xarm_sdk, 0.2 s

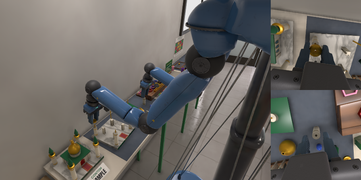R 521 -198 92, 16 -1 -99, -6 -100 0, 34. L 593 248 134, 17 0 -98, -6 -100 -1, 28. Base. Camera -12 735 754, 48 -72 -50, -84 -55 -1
right.set_servo_cartesian([521.0, -198.5, 92.4, 179.8, -9.3, -3.3])
right.set_gripper_position(305)
left.set_servo_cartesian([592.6, 248.4, 133.9, -179.7, -9.9, -3.3])
left.set_gripper_position(257)
base.move(0.0, 0.0, 0.0)

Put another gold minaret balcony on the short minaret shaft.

right.set_servo_cartesian([520.6, -199.0, 73.2, 180.1, -9.9, -3.4])
left.set_servo_cartesian([590.7, 247.6, 119.2, -179.9, -10.2, -3.3])
left.set_gripper_position(0)
base.move(0.1, 0.0, 0.0)
